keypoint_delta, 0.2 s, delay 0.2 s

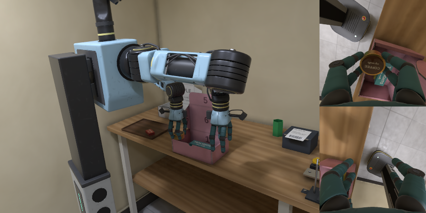R 191 444 865, 0 100 -1, -47 0 -88, 84, tips 19 -50 131, 19 50 131, -19 50 131, -19 -50 131. L 40 506 1111, -1 100 0, 45 0 89, 37, tips 19 26 131, 19 -27 131, -19 -28 131, -19 27 131. Base. Camera 1410, -3 31 95, 100 10 0

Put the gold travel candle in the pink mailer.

R500500500502500504498500496i500500500m500500500r500500500 L577505519496500486508500513t500492498i500513497m500513497r500487497 B500500500
